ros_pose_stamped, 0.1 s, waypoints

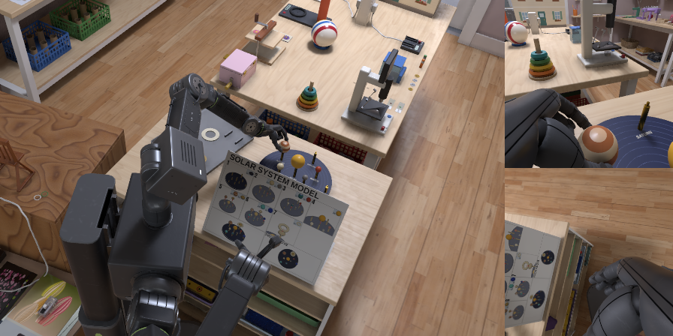R 271 -84 458, -30 83 -47, 54 -26 -80, 81, tips 13 -10 103, 18 89 104, 3 90 105, -11 90 102, -24 88 86. L 403 654 96, 58 -28 -76, -44 -90 0, 26, tips 13 -11 105, 13 -63 105, 6 -38 53, -9 -36 47, -18 -35 43. Base. Camera 207 -700 1444, 5 67 -74, 99 4 10
right_pose: {position: {x: 0.2707, y: -0.0839, z: 0.4579}, orientation: {x: -0.793, y: -0.328, z: -0.023, w: 0.513}}
right_gripper: {position: 0.0806}
right_thumb: {thumb_x: 0.0125, thumb_y: -0.0104, thumb_z: 0.1033}
right_index: {index_x: 0.0177, index_y: 0.0891, index_z: 0.1042}
right_middle: {middle_x: 0.0033, middle_y: 0.0897, middle_z: 0.1053}
right_ring: {ring_x: -0.0105, ring_y: 0.0900, ring_z: 0.1021}
right_little: {little_x: -0.0236, little_y: 0.0879, little_z: 0.0857}
left_pose: {position: {x: 0.4031, y: 0.6540, z: 0.0965}, orientation: {x: 0.915, y: -0.211, z: 0.334, w: 0.077}}
left_gripper: {position: 0.0260}
left_thumb: {thumb_x: 0.0133, thumb_y: -0.0115, thumb_z: 0.1046}
left_index: {index_x: 0.0131, index_y: -0.0626, index_z: 0.1052}
left_middle: {middle_x: 0.0057, middle_y: -0.0375, middle_z: 0.0529}
left_ring: {ring_x: -0.0086, ring_y: -0.0359, ring_z: 0.0473}
left_little: {little_x: -0.0182, little_y: -0.0349, little_z: 0.0430}
base: {forward: 0.0000, left: 0.0000, turn_left: 0.000}

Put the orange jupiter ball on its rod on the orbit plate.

right_pose: {position: {x: 0.2700, y: -0.0848, z: 0.4580}, orientation: {x: -0.796, y: -0.328, z: -0.027, w: 0.508}}
right_thumb: {thumb_x: 0.0125, thumb_y: -0.0103, thumb_z: 0.1033}
right_index: {index_x: 0.0178, index_y: 0.0890, index_z: 0.1043}
right_middle: {middle_x: 0.0033, middle_y: 0.0896, middle_z: 0.1053}
right_ring: {ring_x: -0.0106, ring_y: 0.0899, ring_z: 0.1022}
right_little: {little_x: -0.0237, little_y: 0.0878, little_z: 0.0858}
left_pose: {position: {x: 0.4030, y: 0.6536, z: 0.0978}, orientation: {x: 0.914, y: -0.216, z: 0.335, w: 0.076}}
left_gripper: {position: 0.0107}
left_thumb: {thumb_x: 0.0138, thumb_y: -0.0195, thumb_z: 0.1041}
left_index: {index_x: 0.0136, index_y: -0.0545, index_z: 0.1042}
left_middle: {middle_x: 0.0057, middle_y: -0.0376, middle_z: 0.0529}
left_ring: {ring_x: -0.0079, ring_y: -0.0344, ring_z: 0.0475}
left_little: {little_x: -0.0177, little_y: -0.0340, little_z: 0.0431}
base: {forward: 0.0000, left: 0.0000, turn_left: -0.001}
